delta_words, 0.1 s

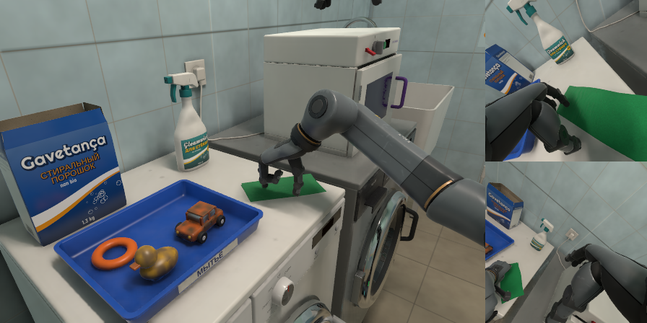R 218 -21 723, 0 100 0, -77 0 63, 96, tips 17 -13 122, 29 106 123, 6 107 125, -18 107 121. L 70 363 625, 1 100 0, 92 -1 -40, 42, tips 17 -7 124, 27 -86 125, 6 -44 75, -13 -41 67. Camera 396, -2 43 90, 100 4 0

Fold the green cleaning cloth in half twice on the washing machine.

R away 1 tipaway 0 L right 9 up 2 away 19 ccw 16 close 1t500500500i499499500m500500499r500500500
